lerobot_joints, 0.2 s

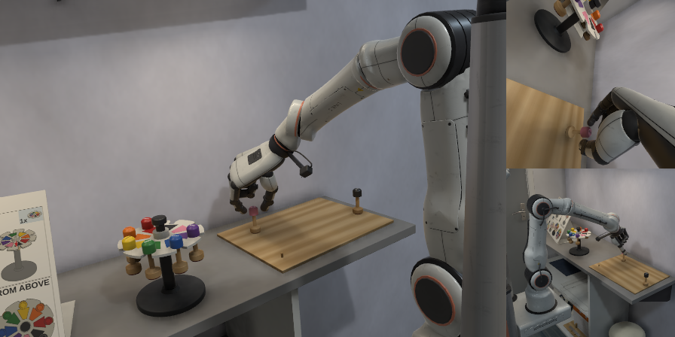R joints 8 0 114 36 41 -121, 645 -1 83, 42 -25 -87, 49 87 -1, 18, tips 21 39 177, 22 95 178, 9 61 105, -14 57 94, -31 55 85. Torso joints 375. Base. Camera -257 548 469, 82 -51 -26, -55 -83 -10
{"j1.pos": 8.4, "j2.pos": 0.5, "j3.pos": 114.2, "j4.pos": 36.0, "j5.pos": 40.6, "j6.pos": -121.1, "grip.pos": 13, "thumb_x.pos": 20.9, "thumb_y.pos": 38.7, "thumb_z.pos": 176.9, "index_x.pos": 22.0, "index_y.pos": 94.8, "index_z.pos": 178.1, "middle_x.pos": 8.8, "middle_y.pos": 61.5, "middle_z.pos": 104.9, "ring_x.pos": -14.2, "ring_y.pos": 57.2, "ring_z.pos": 93.9, "little_x.pos": -30.5, "little_y.pos": 55.3, "little_z.pos": 84.7, "t1.pos": 374.9, "forward.pos": 0.0, "left.pos": 0.0, "turn_left.pos": 0.0}

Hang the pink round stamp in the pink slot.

{"j1.pos": 8.4, "j2.pos": 0.5, "j3.pos": 114.2, "j4.pos": 36.0, "j5.pos": 40.6, "j6.pos": -121.1, "grip.pos": 7, "thumb_x.pos": 20.9, "thumb_y.pos": 44.6, "thumb_z.pos": 176.9, "index_x.pos": 21.0, "index_y.pos": 90.9, "index_z.pos": 178.0, "middle_x.pos": 8.7, "middle_y.pos": 61.7, "middle_z.pos": 105.1, "ring_x.pos": -14.3, "ring_y.pos": 57.4, "ring_z.pos": 94.0, "little_x.pos": -29.9, "little_y.pos": 55.4, "little_z.pos": 83.8, "t1.pos": 374.9, "forward.pos": 0.0, "left.pos": 0.0, "turn_left.pos": 0.0}
